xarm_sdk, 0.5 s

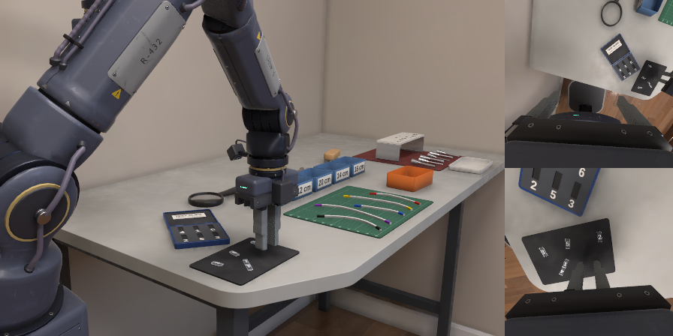R 459 -328 32, 0 -1 -100, 95 -32 0, 19. L 446 6 287, 0 0 -100, 0 -100 0, 110. Camera -301 -672 358, 87 43 -23, 44 -90 1
right.set_servo_cartesian([459.0, -327.8, 31.7, 179.8, 0.2, 71.6])
right.set_gripper_position(144)
left.set_servo_cartesian([445.6, 5.6, 287.4, -179.9, 0.1, 0.0])
left.set_gripper_position(850)

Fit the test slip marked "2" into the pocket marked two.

right.set_servo_cartesian([493.0, -291.0, 29.4, 180.1, 0.3, 76.8])
left.set_servo_cartesian([445.6, 5.7, 287.4, -180.0, 0.0, 0.0])
